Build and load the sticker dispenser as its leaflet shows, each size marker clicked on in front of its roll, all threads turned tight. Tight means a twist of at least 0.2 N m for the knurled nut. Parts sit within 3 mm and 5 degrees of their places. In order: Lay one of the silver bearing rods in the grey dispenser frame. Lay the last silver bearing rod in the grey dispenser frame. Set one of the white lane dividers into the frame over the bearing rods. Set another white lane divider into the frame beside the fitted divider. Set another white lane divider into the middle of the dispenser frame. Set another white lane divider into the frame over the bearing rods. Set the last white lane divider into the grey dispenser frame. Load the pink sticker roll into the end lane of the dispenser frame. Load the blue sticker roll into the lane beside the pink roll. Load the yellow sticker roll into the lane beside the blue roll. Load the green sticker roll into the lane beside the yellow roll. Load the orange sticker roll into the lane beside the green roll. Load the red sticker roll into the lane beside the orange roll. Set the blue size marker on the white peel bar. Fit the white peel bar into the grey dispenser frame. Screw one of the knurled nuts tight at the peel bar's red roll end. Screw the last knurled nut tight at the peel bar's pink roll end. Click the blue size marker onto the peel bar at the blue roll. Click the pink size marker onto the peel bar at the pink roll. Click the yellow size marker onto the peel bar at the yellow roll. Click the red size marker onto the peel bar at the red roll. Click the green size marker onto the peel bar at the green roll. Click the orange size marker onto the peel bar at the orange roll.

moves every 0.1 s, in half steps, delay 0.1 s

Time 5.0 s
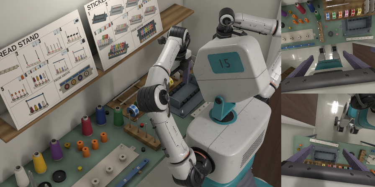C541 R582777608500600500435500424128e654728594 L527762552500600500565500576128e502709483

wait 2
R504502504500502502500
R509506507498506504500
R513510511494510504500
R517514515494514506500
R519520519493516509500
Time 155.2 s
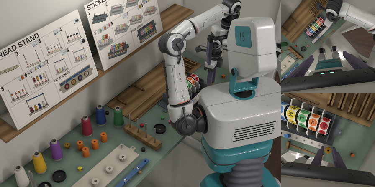C541 R584836651500600500541500591035e655771627 L583759599500600500597500524128e522707557

R500500500500398500500
R500500500500396500500
R500500500500396500500
R500500500500396500500
R500500500500396500500
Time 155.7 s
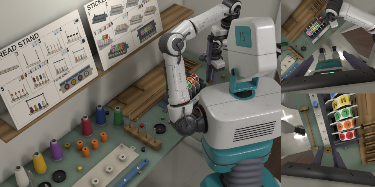C541 R584836651500600500447500585035e655772627 L583759599500600500597500524128e522707557

R500500500500396500500
R500500500500396500500
R500500500500396500500
R500500500500396500500e498496500
R500500500500398500500
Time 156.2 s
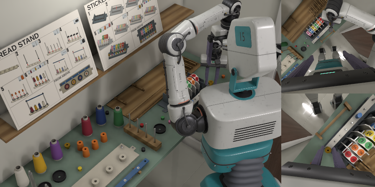C541 R584836651500600500400500503035e655773627 L583759599500600500597500524128e522707557

R500500500500398500500
R500500500500396500500
R500500500500396500500
R500500500500404500500
R500500500500440500500
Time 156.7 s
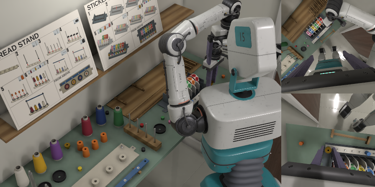C541 R584836651500600500440500420035e655773627 L583759599500600500597500524128e523708557

R500500500500478500500
hold
hold
R500500500500502500465
hold
hold
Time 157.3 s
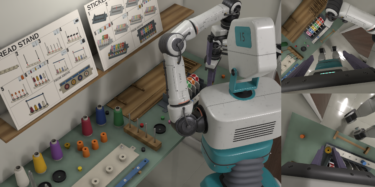C541 R584836651500600500456500410035e655773627 L583759599500600500597500524128e523708557

hold
hold
hold
R500500500500506500500
R500500500500542500500
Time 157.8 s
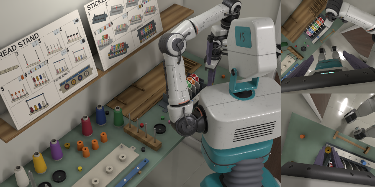C541 R584836651500600500455500410025e655773627 L583759599500600500597500524128e523708557

R500500500500582500500
R500500500500600500500
R500500500500604500500
R500500500500604500500
R500500500500604500500e498490500
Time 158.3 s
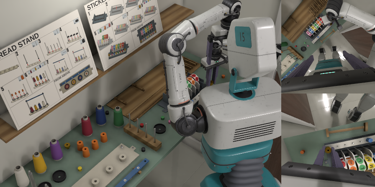C541 R584836651500600500408500461025e655773627 L583759599500600500597500524128e523708557

R500500500500604500500
R500500500500604500500
R500500500500604500500
R500500500500604500500
R500500500500604500500
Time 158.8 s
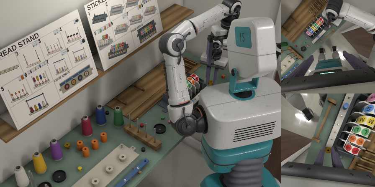C541 R584836651500600500416500555025e656772627 L583759599500600500597500524128e523708557

R500500500500602500500
R498500500500602500500
R498500500500604500500
R498500500498604500500
R498500500498604500500
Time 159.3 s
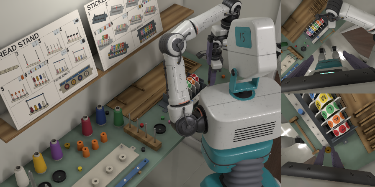C541 R584836651500600500498500600025e655771627 L583759598500600500597500524128e523708557

R500500500500604500500
R500500500500604500500
R498500500500604500500e498494500
R498500502500604500500
R500500502500604500500
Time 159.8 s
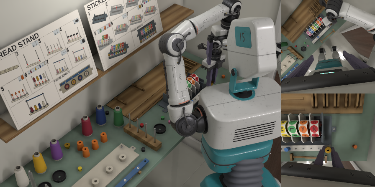C541 R584836651500600500582500557025e655771627 L583759598500600500597500524128e523708557

R500500502500604500500
R500500502500604500500
R500500502500604500500
R500500502500604500500e502488498
R500500502500604500500
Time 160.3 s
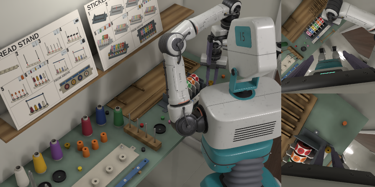C541 R584836651500600500593500464025e655770627 L583759598500600500597500524128e522707557

R500500502500604500500
R500500502500604500500
R500500502500604498500
R500500500500596498500
R500500500500560500500
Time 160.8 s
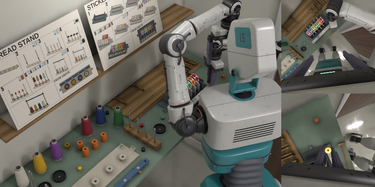C541 R584836651500600500522500403025e655768627 L583759598500600500597500524128e523708557

R500500500500522500500
hold
hold
R500500500500500500510
hold
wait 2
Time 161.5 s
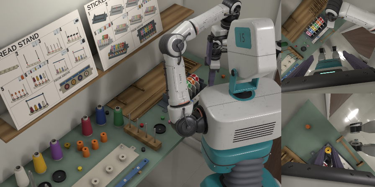C541 R584836651500600500495500400025e655768627 L583759599500600500597500524128e523708557

hold
hold
R500500500500492500500
R500500500500456500500
R500500500500418500500
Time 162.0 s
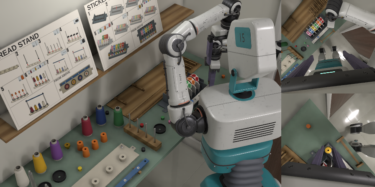C541 R584836651500600500502500400035e655768627 L583759599500600500597500524128e523708557

R500500500500400500500
R500500500500398500500
R500502500500396500500
R500502500500396500500
R500500500500396500500
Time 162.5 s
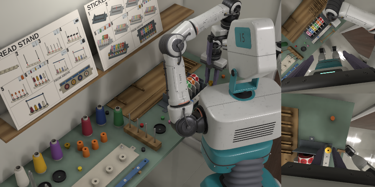C541 R584836651500600500582500442035e655769627 L583759599500600500597500524128e523708557

R500500500500396500500
R500500500500396500500
R500500500500398500500
R500500502500398502500
R500500500500396502500
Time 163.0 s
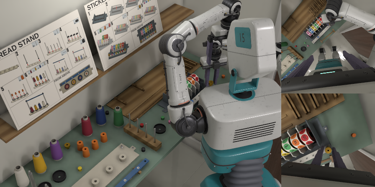C541 R584836651500600500594500535035e655771627 L583759599500600500597500524128e523708557

R500500500500396500500
R500500500500396500500e500496500
R500500500500396500500
R502500500500396500500
R500502500500396500500
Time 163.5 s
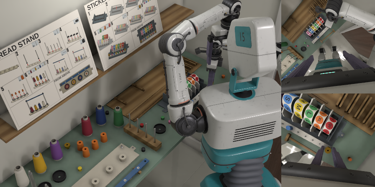C541 R584836651500600500523500597035e655771627 L583759598500600500597500524128e523708557

R500500500500398500500
R500500500500398500500
R500498500500396500500
R500500500500396500500
R500500500500396500500
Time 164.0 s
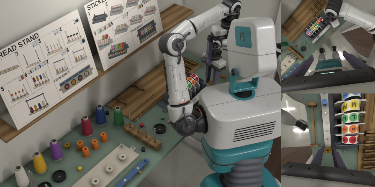C541 R584836651500600500432500573035e655772627 L583759599500600500597500524128e523708557

R500500500500396500500
R500500500500396500500
R500500500500398500500
R500500500500398500500
R500500500500396500500
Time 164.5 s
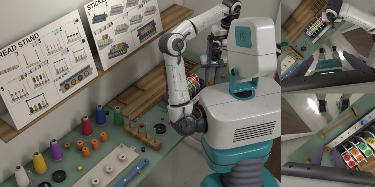C541 R584836651500600500401500485035e655773627 L583759599500600500597500524128e523708557

R500500500500396500500
R500500500500396500500
R500500500500404500500
R500500500500440500500
R500500500500478500500
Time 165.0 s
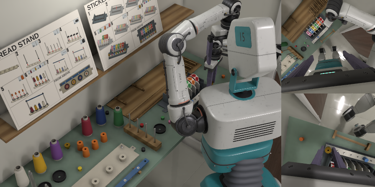C541 R584836651500600500452500412035e655773627 L583759599500600500597500524128e523708557

hold
hold
R500500500500502500465
hold
hold
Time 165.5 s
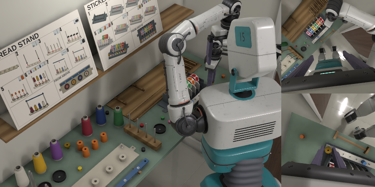C541 R584836651500600500455500411035e655773627 L583759599500600500597500524128e523708557

hold
hold
hold
R500500500500506500500
R500500500500542500500
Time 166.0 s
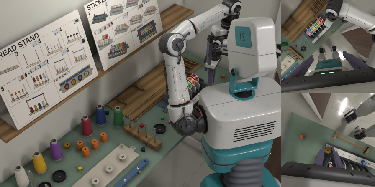C541 R584836651500600500455500411026e655773627 L583759599500600500597500524128e523708557

R500500500500582500500
R500500500500600500500e498490500
R500500500500604500500
R500500500500604500500
R500500500500604500500
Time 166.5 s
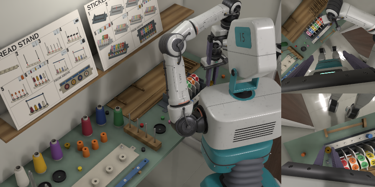C541 R584836651499600500404500470026e656772627 L583759599500600500597500524128e523708557

R500500500500604500500
R500500500500604500500
R500500500500604500500
R500500500498602500500
R500500500498602500500
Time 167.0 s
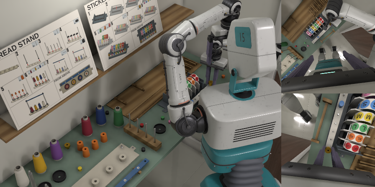C541 R584836651500600500422499563026e656772627 L583759599500600500597500524128e523708557

R500500500500604500500
R500500500500604500500
R500500500500604500500
R500500500500604500500
R500500500498604500500
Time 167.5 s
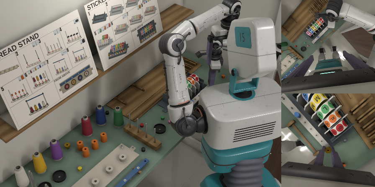C541 R584836651500600500518500598026e656772627 L583759598500600500597500524128e523708557

R500500500498604500500e498494500
R500500500500604500500
R500500500500604500500
R500500500500604500500
R500500500500604500500
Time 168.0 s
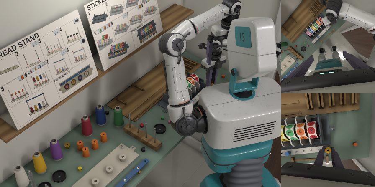C541 R584836651500600500587500549026e655771627 L583759598500600500597500524128e523708557

R500500500500604500500
R500500502500604500500
R500500502500602500500e498492500
R500500502500602500500
R500500500500604500500
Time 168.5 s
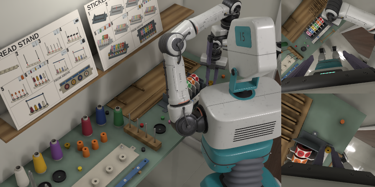C541 R584836651500600500590500455026e655770627 L583759598500600500597500524128e523707557

R500500500500604500500
R500500500500604500500
R500500500500604500500
R500500500500596500500
R500500500500560500500
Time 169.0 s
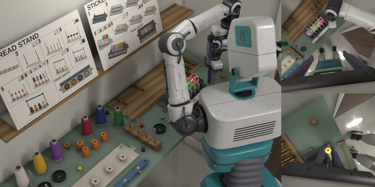C541 R584836651500600500513500401026e655769627 L583759599500600500597500524128e522707557

R500500500500522500500
hold
hold
R500500500500500500510
hold
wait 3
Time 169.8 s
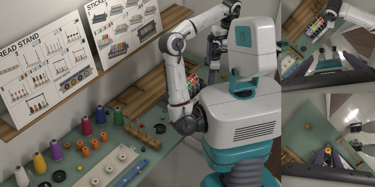C541 R584836651500600500495500400026e655769627 L583759599500600500597500524128e522707557

hold
R500500500500492500500
R500500500500454500500
R500500500500416500500
R500500500500398500500
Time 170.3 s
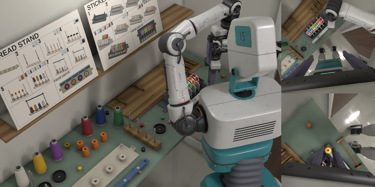C541 R584836651500600500510500401036e655769627 L583759599500600500597500524128e522707557

R500500500500394500500
R500500500500392500500
R500500500500392500500
R500500500500392500500
R500500500500392500500
